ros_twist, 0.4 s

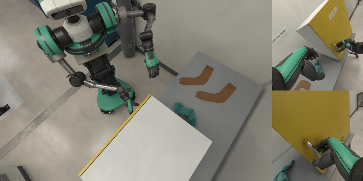R 631 119 1035, 59 64 -50, 73 -68 0, 36, tips 15 21 124, 21 73 126, 4 73 125, -12 73 122, -27 75 109. L 480 272 1254, 17 -4 -98, -95 25 -17, 63, tips 15 -8 124, 21 -86 125, 4 -86 125, -12 -86 122, -27 -89 109. Base. Camera 853 9 1993, -37 15 -91, 48 87 -5

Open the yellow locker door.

right_twist: {linear: {x: 0.000, y: 0.001, z: 0.001}, angular: {x: 0.00, y: 0.00, z: 0.00}}
right_gripper: {position: 0.026}
right_thumb: {thumb_x: 0.000, thumb_y: 0.013, thumb_z: 0.000}
right_index: {index_x: 0.000, index_y: -0.019, index_z: -0.002}
right_middle: {middle_x: 0.000, middle_y: -0.010, middle_z: 0.000}
right_ring: {ring_x: 0.000, ring_y: -0.015, ring_z: 0.000}
right_little: {little_x: 0.000, little_y: -0.015, little_z: 0.000}
left_twist: {linear: {x: 0.000, y: 0.000, z: 0.000}, angular: {x: 0.00, y: 0.00, z: 0.00}}
left_gripper: {position: 0.063}
left_thumb: {thumb_x: 0.000, thumb_y: 0.000, thumb_z: 0.000}
left_index: {index_x: 0.000, index_y: 0.000, index_z: 0.000}
left_middle: {middle_x: 0.000, middle_y: 0.000, middle_z: 0.000}
left_ring: {ring_x: 0.000, ring_y: 0.000, ring_z: 0.000}
left_little: {little_x: 0.000, little_y: 0.000, little_z: 0.000}
cmd_vel: {linear: {x: 0.000, y: 0.000}, angular: {z: 0.000}}
